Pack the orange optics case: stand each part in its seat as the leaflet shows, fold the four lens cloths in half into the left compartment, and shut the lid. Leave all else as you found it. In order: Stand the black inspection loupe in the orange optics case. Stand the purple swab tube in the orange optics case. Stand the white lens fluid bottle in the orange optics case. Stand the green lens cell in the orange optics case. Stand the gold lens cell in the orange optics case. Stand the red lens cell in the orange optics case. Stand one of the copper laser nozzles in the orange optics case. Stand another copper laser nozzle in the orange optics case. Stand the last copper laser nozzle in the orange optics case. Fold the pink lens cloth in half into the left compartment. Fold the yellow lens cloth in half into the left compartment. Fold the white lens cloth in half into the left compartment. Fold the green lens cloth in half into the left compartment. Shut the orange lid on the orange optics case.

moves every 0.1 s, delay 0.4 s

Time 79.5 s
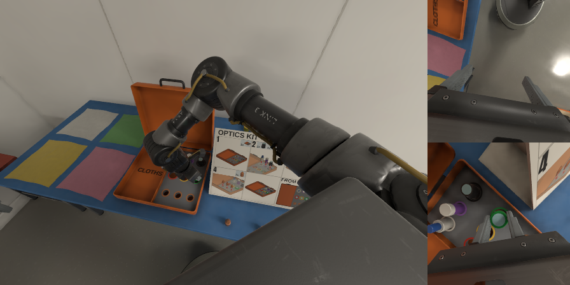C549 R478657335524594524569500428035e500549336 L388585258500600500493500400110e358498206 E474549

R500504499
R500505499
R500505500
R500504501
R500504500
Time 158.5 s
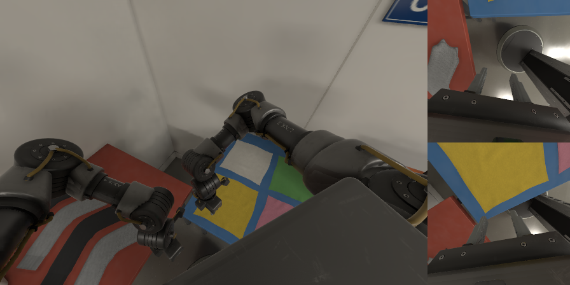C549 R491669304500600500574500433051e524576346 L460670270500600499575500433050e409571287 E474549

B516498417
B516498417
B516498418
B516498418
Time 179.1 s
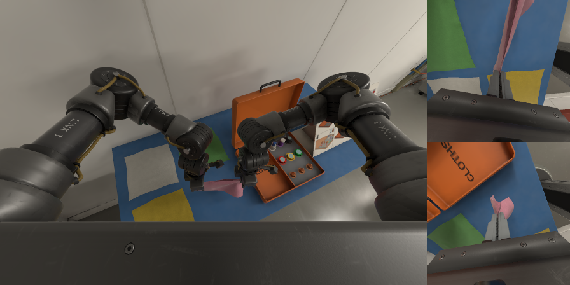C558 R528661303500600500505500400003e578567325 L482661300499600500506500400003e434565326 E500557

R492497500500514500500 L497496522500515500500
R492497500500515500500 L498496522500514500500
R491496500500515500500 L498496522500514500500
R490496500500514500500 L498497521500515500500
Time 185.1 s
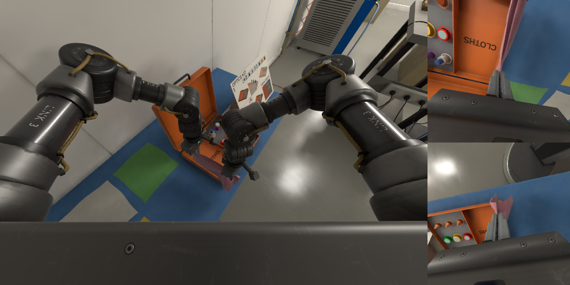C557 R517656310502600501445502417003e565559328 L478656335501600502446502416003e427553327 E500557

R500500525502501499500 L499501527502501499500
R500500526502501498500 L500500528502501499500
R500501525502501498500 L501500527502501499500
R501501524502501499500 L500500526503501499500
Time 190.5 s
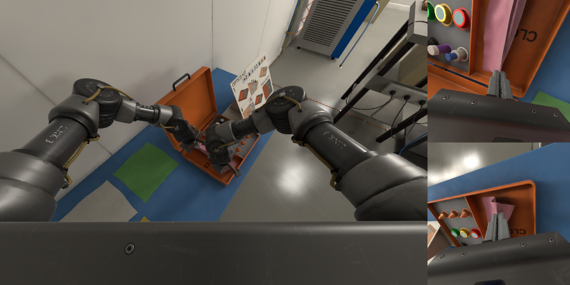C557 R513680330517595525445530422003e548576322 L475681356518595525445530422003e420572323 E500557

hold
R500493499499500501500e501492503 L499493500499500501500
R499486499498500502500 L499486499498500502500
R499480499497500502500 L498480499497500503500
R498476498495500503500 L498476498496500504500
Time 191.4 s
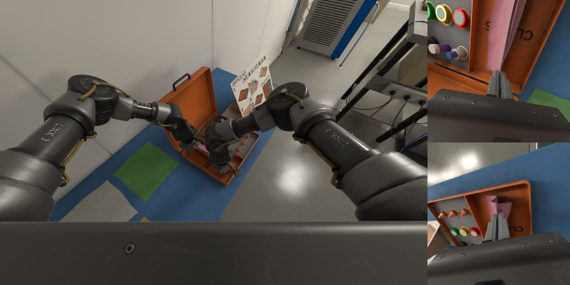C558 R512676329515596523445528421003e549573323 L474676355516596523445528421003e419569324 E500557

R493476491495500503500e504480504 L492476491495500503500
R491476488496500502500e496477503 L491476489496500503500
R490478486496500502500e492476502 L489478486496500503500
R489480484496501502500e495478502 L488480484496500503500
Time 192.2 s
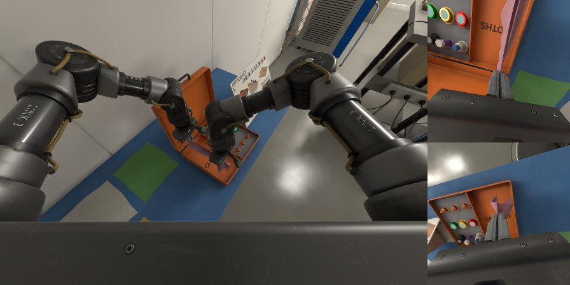C558 R507655323506599509443511419003e554556327 L469655349507599510443512419003e417551326 E500557

R489483484497500502500 L489483484497500503500
R490485486497500502500e494486500 L490485486497500502500
R493488489 L492489489
R496492493498500501500e494485498 L494492492499500501500
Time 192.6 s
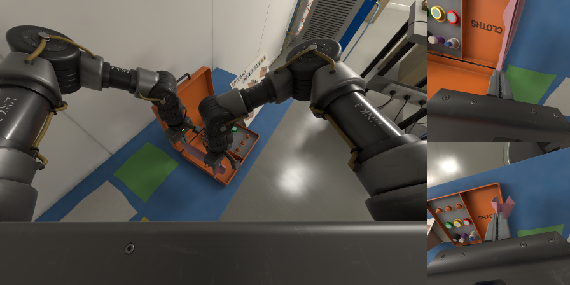C558 R502646315503600505442506418003e551550328 L464647342504600505442506418003e412544325 E500557

R497497496 L497496496499500501500
hold
R501500499
hold
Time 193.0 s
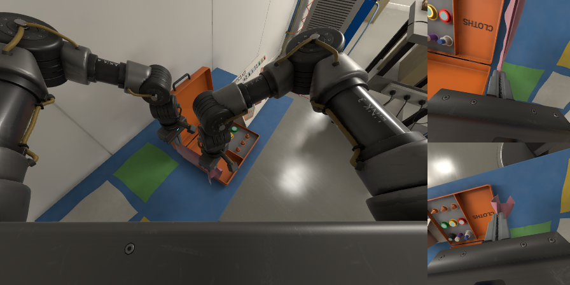C557 R498640309500600502442501418003e549546327 L460641336501600501442502418003e408539324 E500557

hold
R500500500 L499500500
R500501500
R500505500e499504500 L499505500e501503500
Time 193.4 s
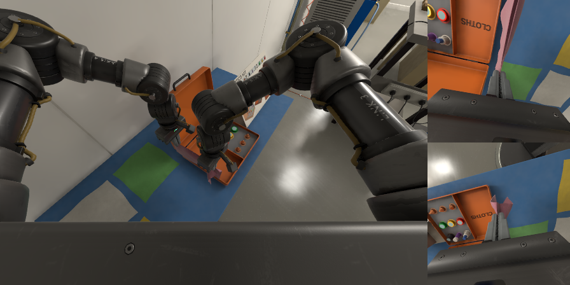C557 R497639308499600500442500418003e548543327 L459639335501600500442501418003e408538324 E500557

R501511500e499511500 L500512500e501510500
R501518500e499518500 L500519501e501518500
R501525500e499524500 L500524501e501523500
R500526500e499526500 L500525500e501525500
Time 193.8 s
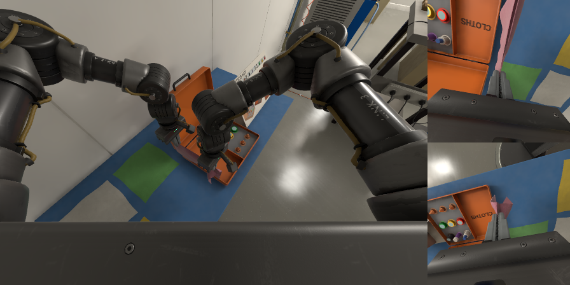C557 R497639308499600500442500418003e548543327 L459639335501600501442501418003e408538324 E500557

R500524499e500525500 L500524500e500524500
R500522499e500523500 L500522500e500523500
R501522499e500522500 L500522500e500522500
R501522500e500522500 L500522500e500522500
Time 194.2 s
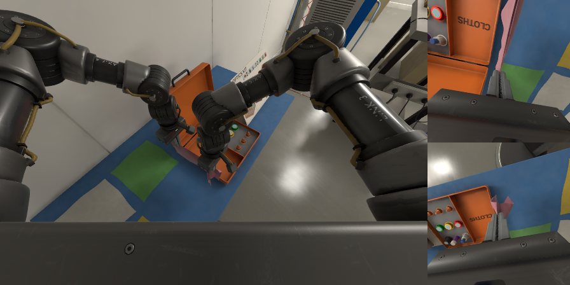C557 R497641309499600500442500418003e548544327 L459641335500600500442501418003e408538324 E500557

R501521500e500521500 L500521500e500521500
R500520500e500520500 L500520500e500520500
R500517499e500518500 L500517500e499517499
R500510499e500512500 L500510500e499512499
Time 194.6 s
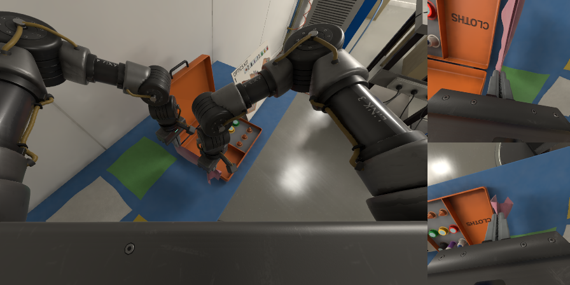C557 R497641308499600500442500418003e548544327 L459641335501600500442501418003e408539324 E500557

Le501505500
R501500500
hold
L499502499
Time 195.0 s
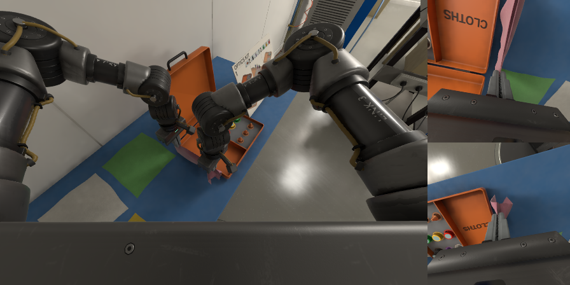C558 R497641308499600500442500418003e548545327 L459641335501600500442501418003e408539324 E500557

hold
hold
hold
hold
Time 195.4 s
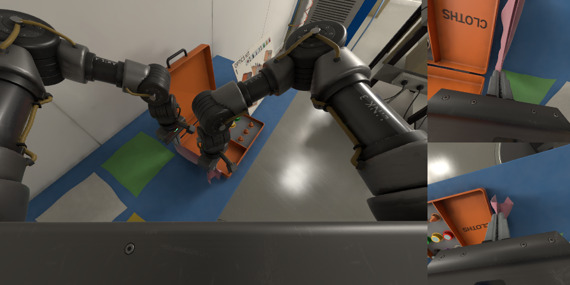C557 R497640309499600500442500418003e548543327 L459640335501600501442501418003e408538324 E500557

hold
R503504503 L503503504
R506507507 L505506508
R508508510 L507509511
R508508511 L508509511
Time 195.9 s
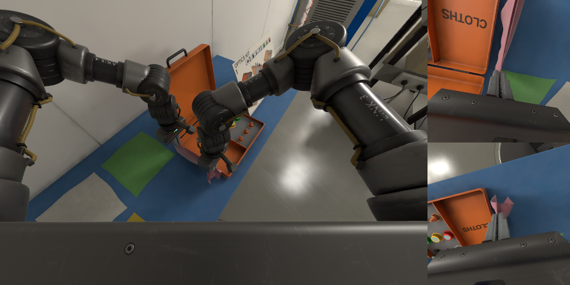C557 R497640308499600500442500418003e548543327 L459640335501600500442501418003e408538324 E500557

R508509511 L508508511
R507509510 L507508510
R507509510 L507509511
R508509511 L507509511
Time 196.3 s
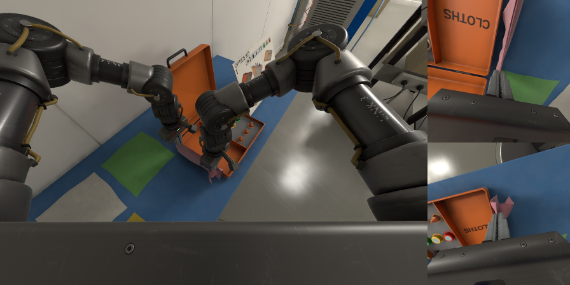C557 R499642310499600500442500418003e550545328 L461642337501600500442501418003e411540325 E500557

R508508511 L507509511
R508508510 L507508510500501501500
R508508510 L508508510
R508508510499500500500 L507508511
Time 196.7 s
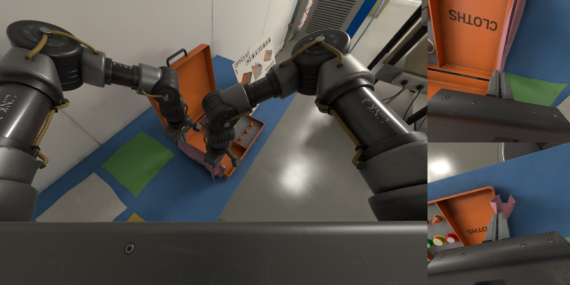C557 R502646316500600500442500418003e554547328 L464646342501600500442501418003e415543326 E500557

R508508510 L507508511499500500500
R507508510 L507508510
R508508511 L508508511
R508508511 L508508511500500501500
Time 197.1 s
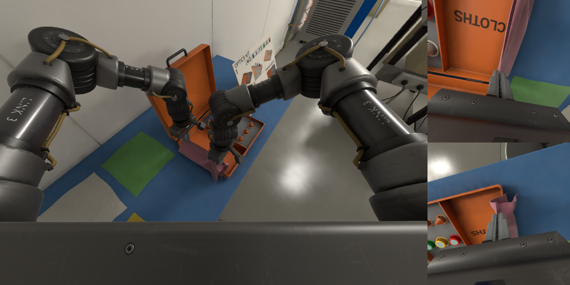C557 R505649320499600500442500418003e557550328 L467650347500600500442500419003e421546327 E500557

R508508511499500500500 L508508511
R508508510 L507508510
R508508510499500501500 L507507510
R508508510 L507507511499500501500
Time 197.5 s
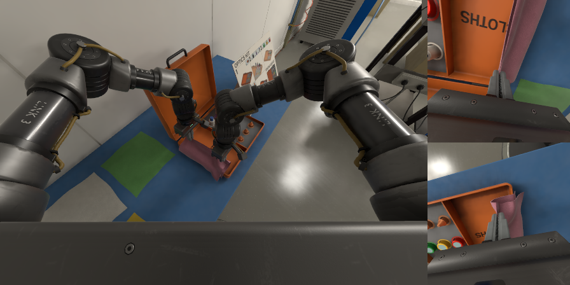C558 R508652324499600499442499418003e560552328 L470653351500600499442499419003e426549327 E500557

R508508511 L508508511
R508508511 L508508511
R508507511499500500500 L507508511
R508507510 L507508511499500501500
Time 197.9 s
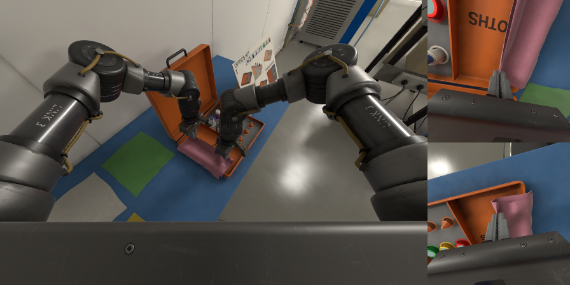C558 R511656329499600498443498418003e563554328 L474657356499600499442498419003e432553327 E500557

R508507510499500501500 L507507511
R508507510 L508506511
R508507511499500501500 L508507510499500501500
R508507510499500501500e503501500 L507507510
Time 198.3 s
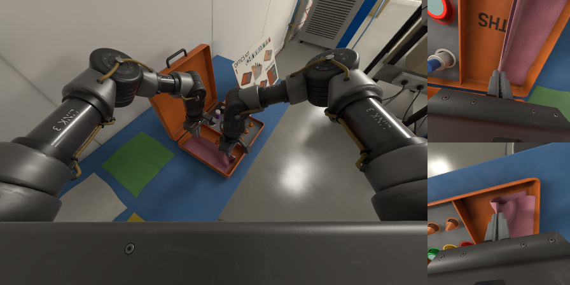C558 R515660334498600497443497418003e566556328 L477660361498600497442497419003e440556327 E500557

R507506509 L506506509499500501500
R506504508499500500500 L505506508
R504503506 L504503507500500501500
R503503504499500500500 L503503504
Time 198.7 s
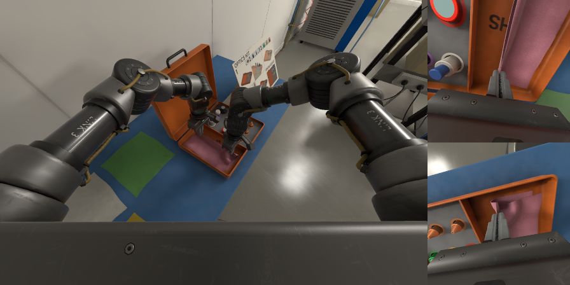C557 R518663339497600496443495418003e568558328 L480663365497600495442495419003e451562325 E500557

L502501502
R501500500
hold
hold
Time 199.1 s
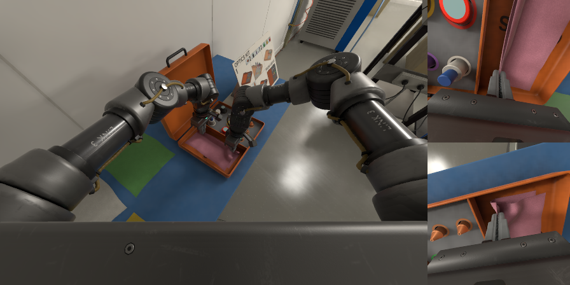C558 R521664342497600495443494418003e569558328 L483665369496600494442493419003e461567321 E500557

R500500500500500500518 L499500500500500500517
hold
hold
hold
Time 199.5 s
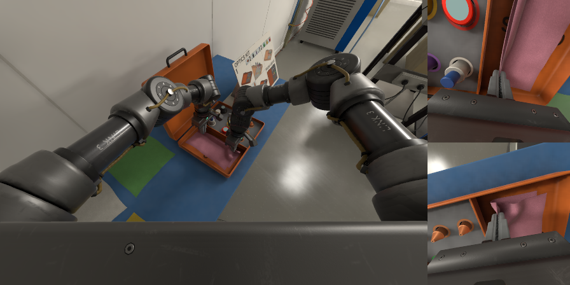C557 R521665343497600494443493418003e569558328 L483665369496600495442493419003e463568320 E500557

hold
hold
R500493500 L500494499
R500486500501500499500 L500487499501500499500
